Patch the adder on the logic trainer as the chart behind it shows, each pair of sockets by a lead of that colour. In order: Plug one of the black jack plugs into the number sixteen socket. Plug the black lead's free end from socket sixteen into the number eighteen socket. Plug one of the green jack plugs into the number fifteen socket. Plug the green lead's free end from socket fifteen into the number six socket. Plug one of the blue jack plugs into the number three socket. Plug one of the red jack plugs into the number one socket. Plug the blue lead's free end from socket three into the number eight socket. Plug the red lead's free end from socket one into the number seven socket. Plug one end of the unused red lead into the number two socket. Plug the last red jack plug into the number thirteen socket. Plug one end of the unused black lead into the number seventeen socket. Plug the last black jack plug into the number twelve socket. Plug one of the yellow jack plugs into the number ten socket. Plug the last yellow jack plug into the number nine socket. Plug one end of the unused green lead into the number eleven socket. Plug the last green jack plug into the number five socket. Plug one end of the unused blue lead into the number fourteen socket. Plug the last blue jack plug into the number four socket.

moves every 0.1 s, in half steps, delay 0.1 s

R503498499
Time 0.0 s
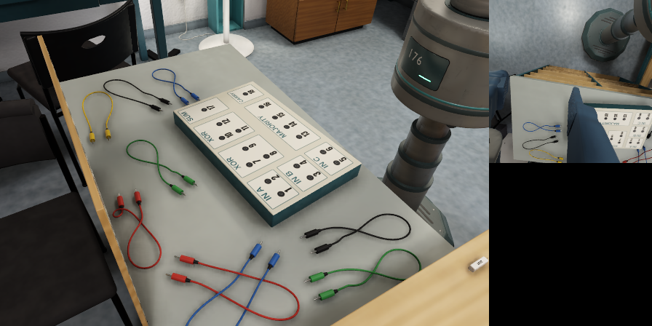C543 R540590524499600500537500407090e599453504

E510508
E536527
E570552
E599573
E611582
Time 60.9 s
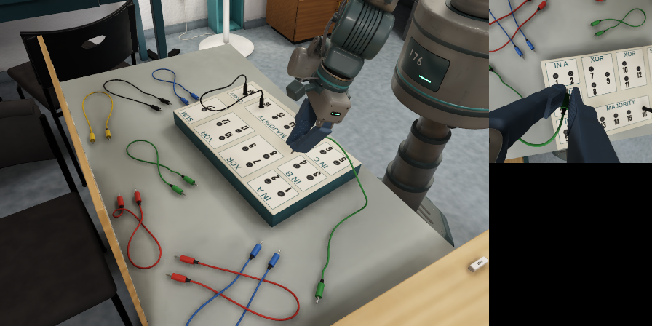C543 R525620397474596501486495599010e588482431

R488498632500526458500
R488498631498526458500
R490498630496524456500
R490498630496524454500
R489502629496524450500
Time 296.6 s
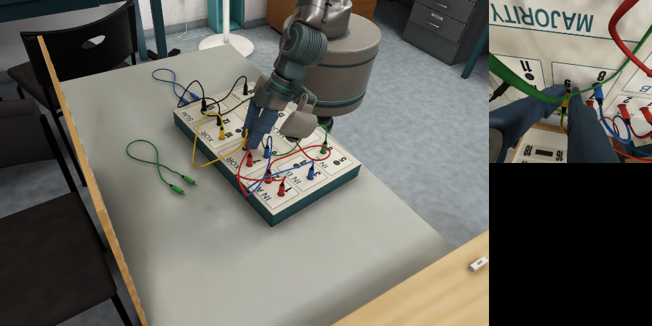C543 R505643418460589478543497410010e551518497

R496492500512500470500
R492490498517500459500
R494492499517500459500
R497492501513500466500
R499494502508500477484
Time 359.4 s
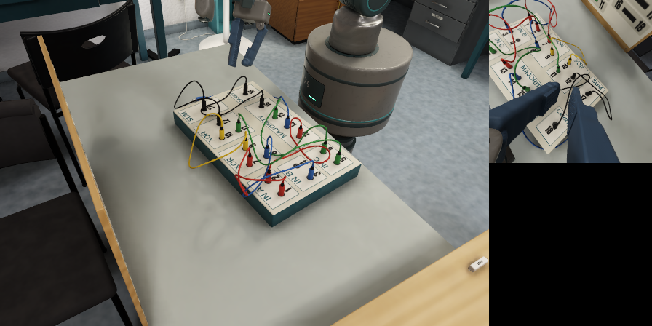C543 R494614460481583447406500534019e566493525

R489500512500500500509
R478502523498502501500
R465504534494506506500
R460506538488512513500
R457506539483518517500
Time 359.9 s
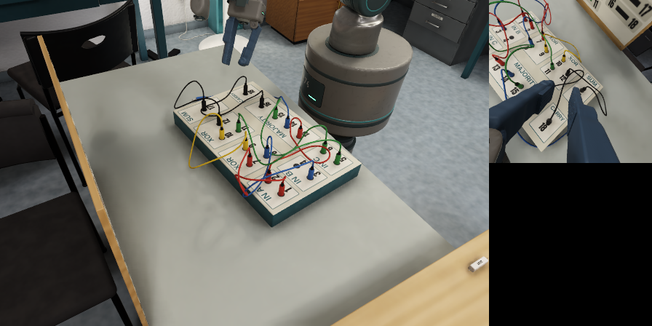C543 R489614465478581446407499536028e564493526

R454506541480520520500
R449510545479522522500
R446516547476524526500
R442532546469528529500
R443548548465530533500
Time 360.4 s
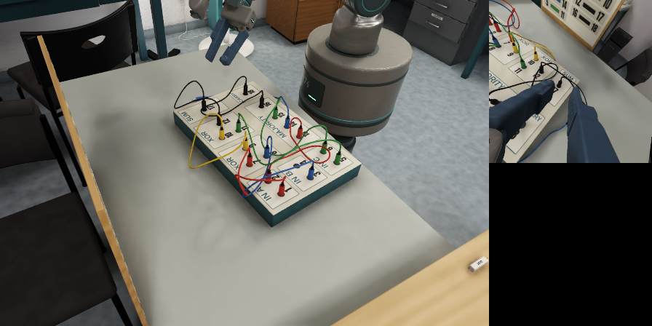C543 R476618476454564438416491554028e556495528

R452572538465530532500
R469588526470526528500
R484594516480518521500
R492586510
R496562505
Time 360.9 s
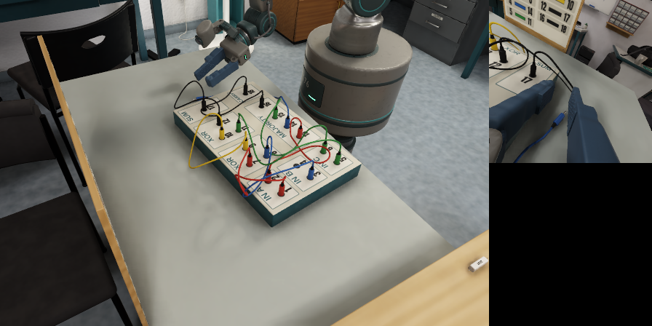C543 R467638483430536438431489572028e521517525

R501540502
R503520501
hold
hold
hold
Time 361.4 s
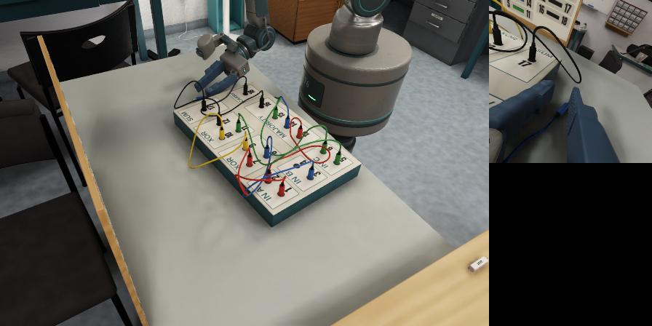C543 R467646484430535438431489572028e510529524

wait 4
R499502503
R499508505
R498516508
R498520508
R499522505
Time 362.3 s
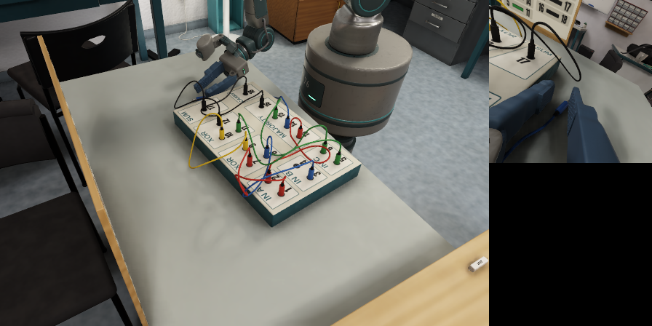C543 R466648485430536438431489572028e509530524

R499520503500502500500
R501516502
R500510500500500500485
R500506500
R500506500500500500472
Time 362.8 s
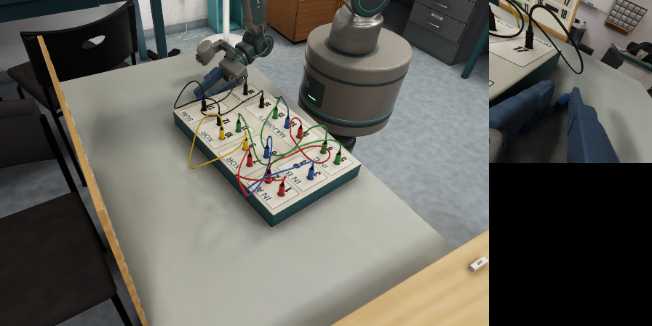C543 R466653486430535438431490572028e506535525

R499506503
hold
hold
R501502502
R501498502
R501492502
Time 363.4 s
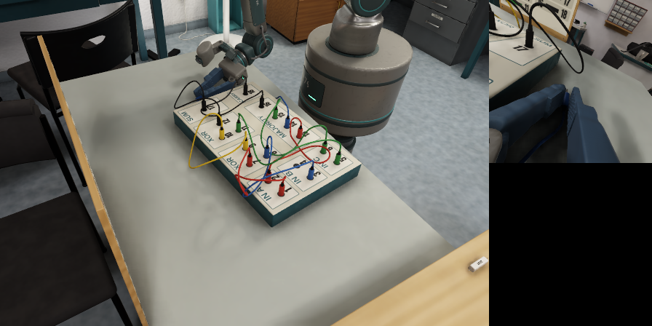C543 R465653485430535438431490572010e505536525

R503480501
R503468501
R503456501
R502452499
R502460499
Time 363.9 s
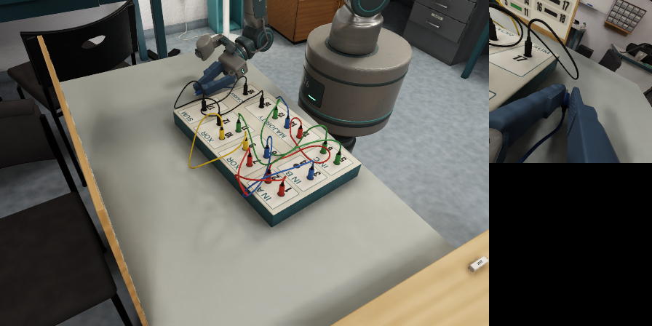C543 R465647486430535438432490572010e509530525

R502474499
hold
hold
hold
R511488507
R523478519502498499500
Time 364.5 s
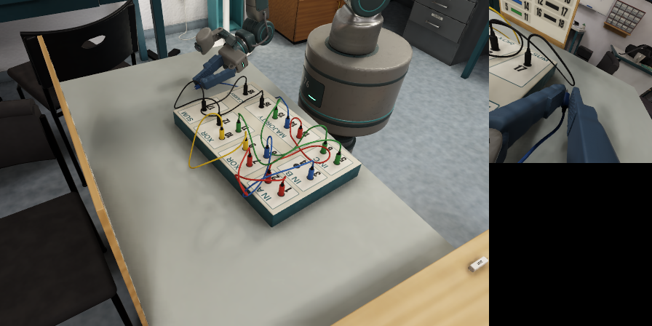C543 R465643486430535438431490572010e513525526

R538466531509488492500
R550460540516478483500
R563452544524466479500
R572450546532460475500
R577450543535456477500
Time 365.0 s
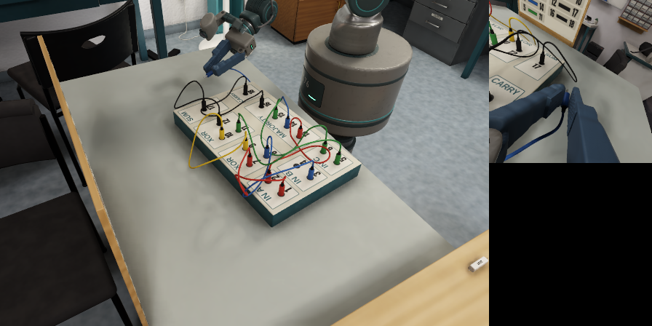C543 R475635493442547434422490562011e527511536

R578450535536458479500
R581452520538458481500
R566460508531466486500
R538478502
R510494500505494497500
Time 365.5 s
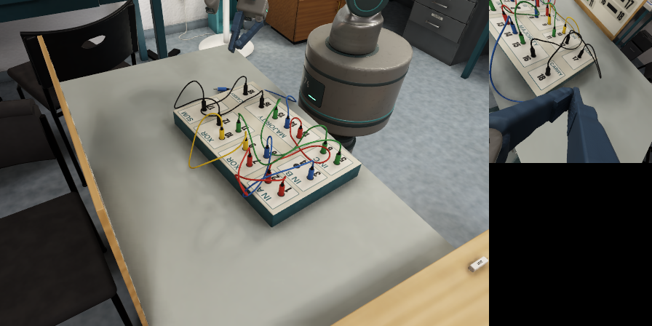C543 R492624500473572436405492531000e558494539

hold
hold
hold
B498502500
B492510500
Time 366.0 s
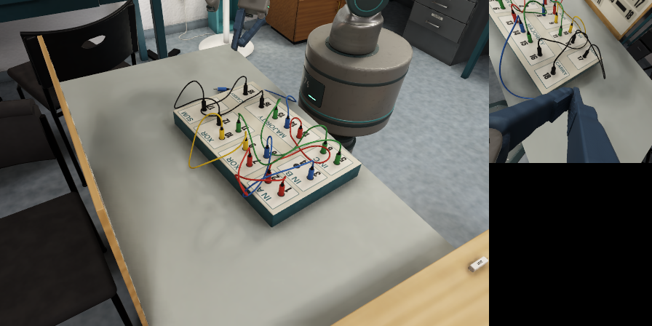C543 R494623500477575438404492526000e560494538

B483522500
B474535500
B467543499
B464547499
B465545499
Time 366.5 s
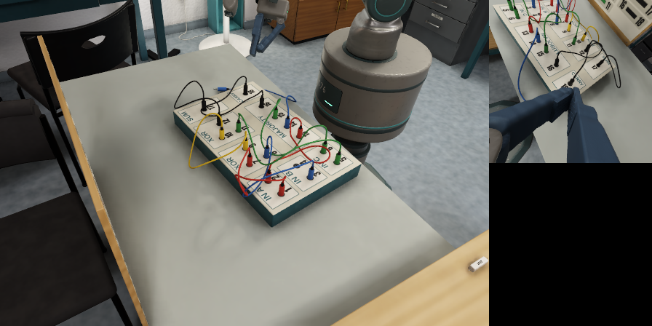C543 R510623490477575438404492526000e573494530

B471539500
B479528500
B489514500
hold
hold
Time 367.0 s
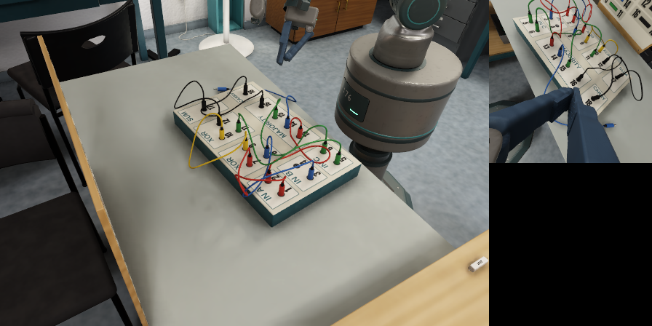C543 R526622481477575438404492526000e591494519

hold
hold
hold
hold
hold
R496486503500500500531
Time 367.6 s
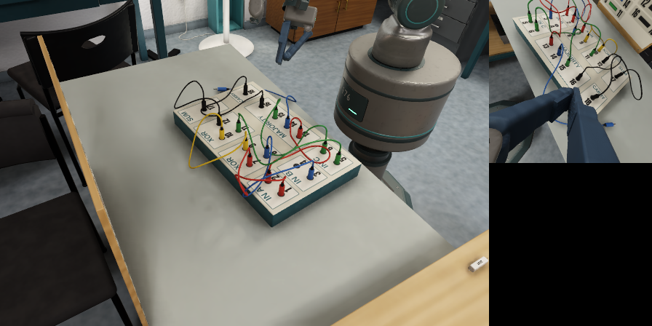C543 R525623481477575438404492526000e591494520

R487476507500502500500
R460474514497512505500
R434480524492526512500
R407486533486540518500
R393490541481548522500
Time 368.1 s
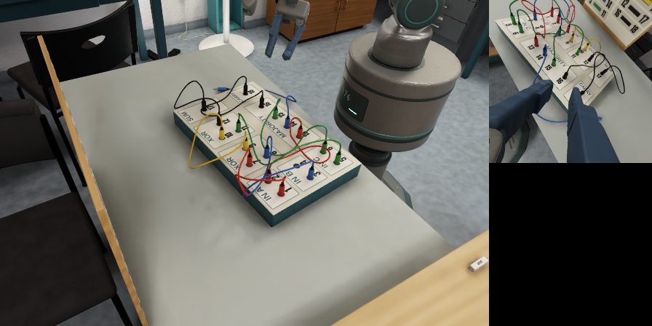C543 R515618485467571438408489538031e591494520

R388496542476550522500
R388504544475550525500
R397524539472550526500
R412550535473548526500
R440582529475540523500
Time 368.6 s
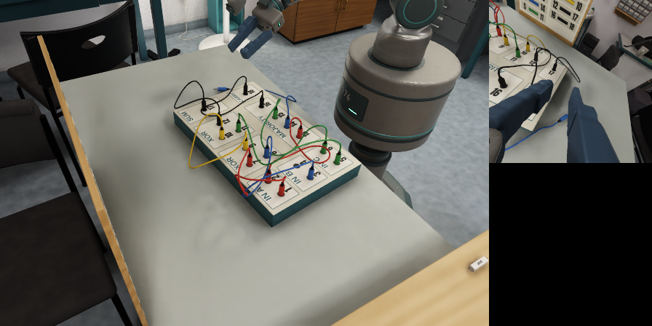C543 R489621495431549447434486574031e575500524

R467600519481530519500
R487598513489518512500
R495580507
R500554506
R501532501
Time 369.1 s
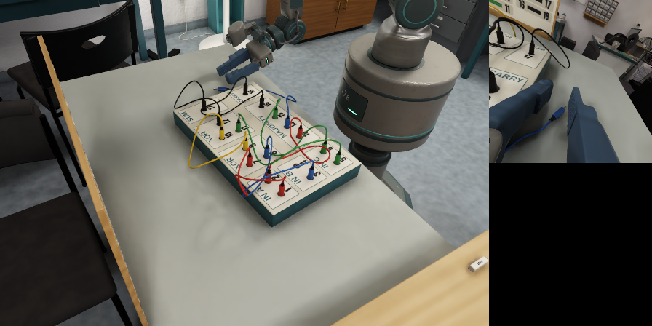C543 R482643499418536456449489585031e545524527

R503514500
hold
hold
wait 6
R503496497
hold
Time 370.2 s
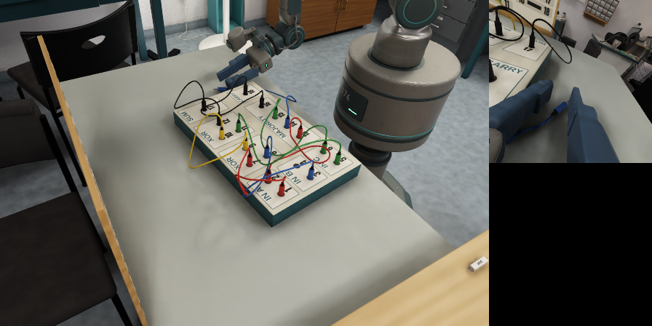C543 R482646499418536456449489585031e541528527

hold
R501498499
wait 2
R500506500500502500500
R497516503
R496526504500502500500
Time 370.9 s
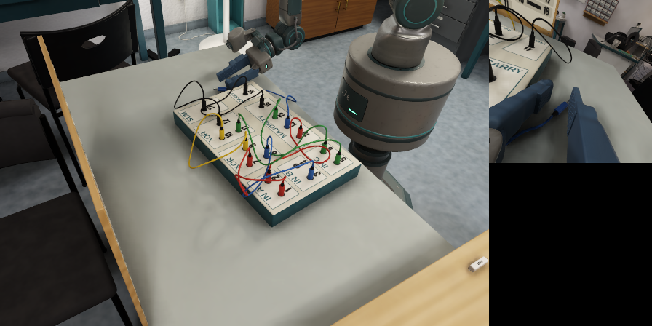C543 R482647499418536456450489586031e541529527

R497530506500504500500
R500524503
R503514500500502500483
R503506500
R503508500
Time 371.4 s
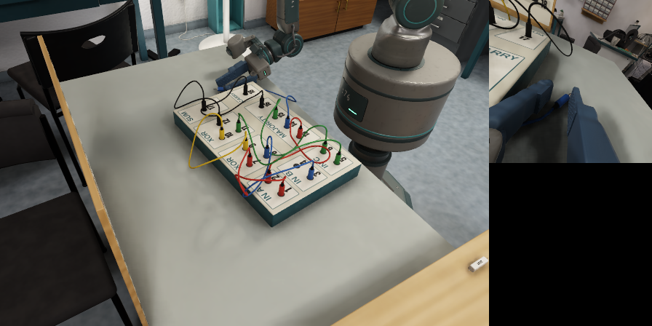C543 R481652500417535457451490587031e536535527

hold
R500504503503500500481
R500502503
hold
R500500503
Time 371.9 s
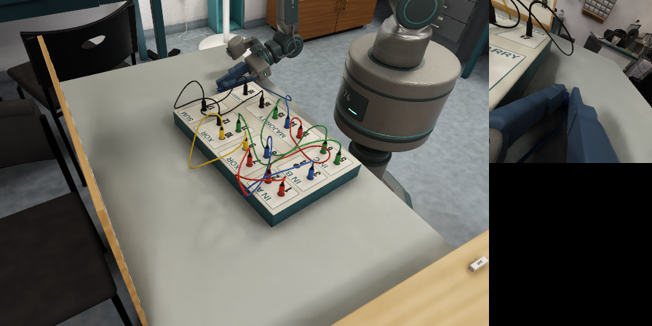C543 R481653500417536457451490587010e536535527

R501496501
R501486501
R503474500
R503460500
R503452500
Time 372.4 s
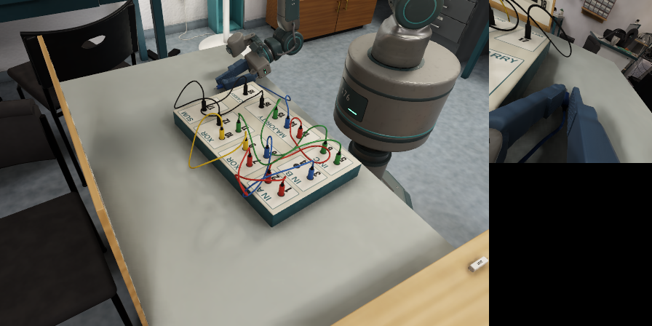C543 R481650500417536458451490587010e538533527

R501454499
R501466499
R501482499
R501492499
hold
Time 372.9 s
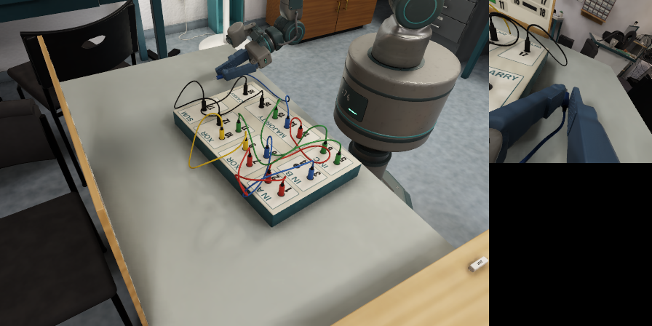C543 R481643500417536458451490587010e544525526

hold
R504482501
R507464504501498499500
R516446504505486491500
R525440502511474480500
R540434500520462472500
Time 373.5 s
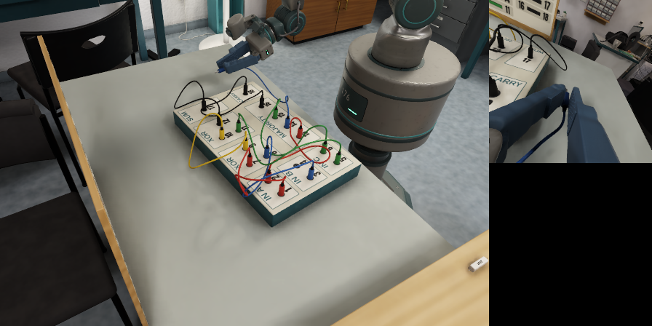C543 R482636500421540454446490584010e550519527

R554434496525458468500
R561440494527456471500
R564448491529458475500
R568454489530458477500
R572454484531456479500
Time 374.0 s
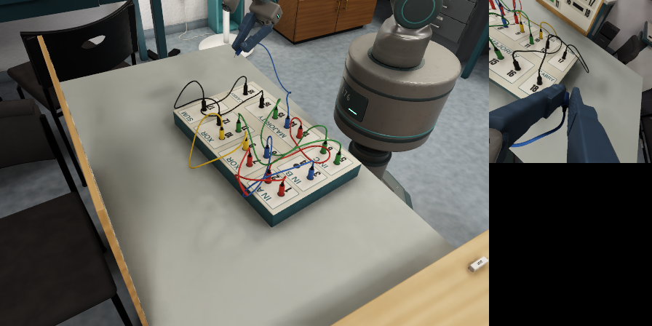C543 R495621499452566443419491558010e577500527

R577452475535452480500
R577450462538448481500
R565454443542446485500
R549462425543444489500
R525476409543444493500
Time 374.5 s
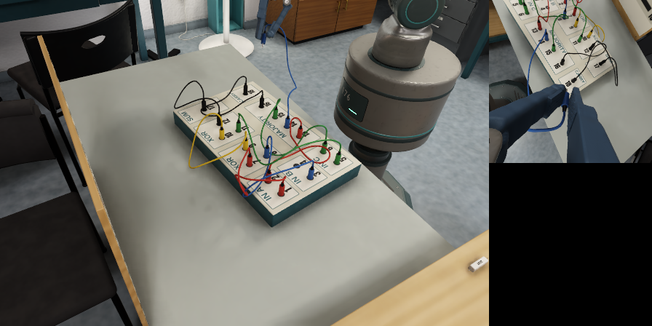C543 R512610490485588455402491517010e595493520

R507486401540444497500
R494494398538444501500
R490494398536442506500
R487494397534442511500
R488492395531442514500
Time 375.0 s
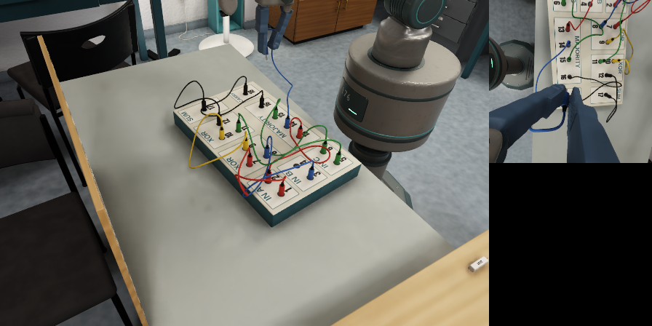C543 R512607465499599485406494465010e590495507

R493492392528440517500
R500494390523440520500
R516494391521438522500
R531494391517438523500
R546494393513438523500
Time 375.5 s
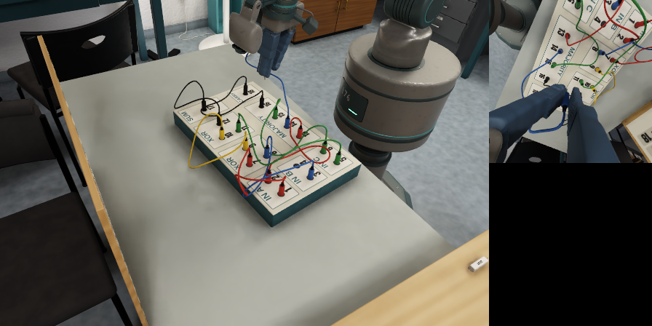C543 R513606437485599505438495422010e587499491

R558496396508436521500
R566502398504434519500
R567514402503434516500
R560546413500440513500
R551578430497448507500
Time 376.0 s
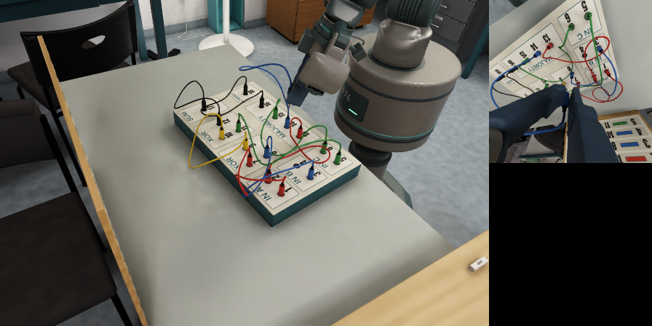C543 R528608411466594498490494401010e595500482

R531604458496466502500
R514610482
R504598500
R500578504
R500550506
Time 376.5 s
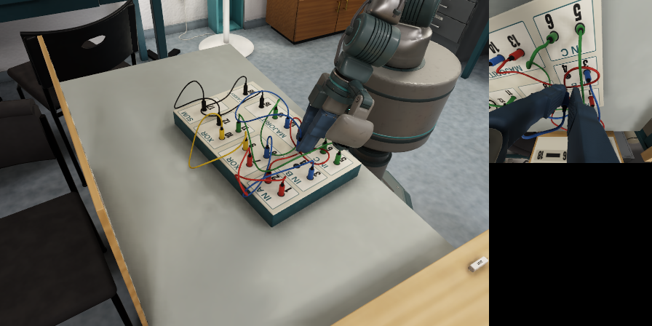C543 R533632403465593490509493401010e592506470

R500530504500500500500
R502512502
hold
hold
hold
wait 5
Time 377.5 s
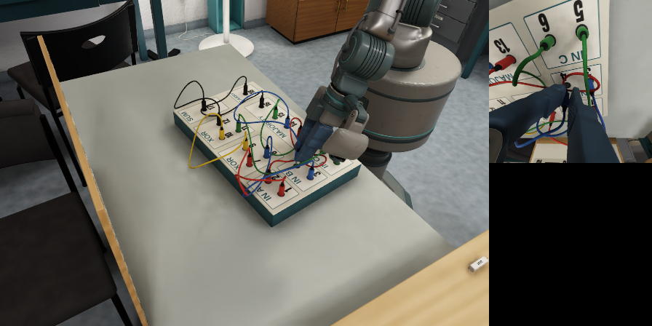C543 R533639403465593490509493401010e590510466

R500496506
hold
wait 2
R504502502
R508506505
R506508504
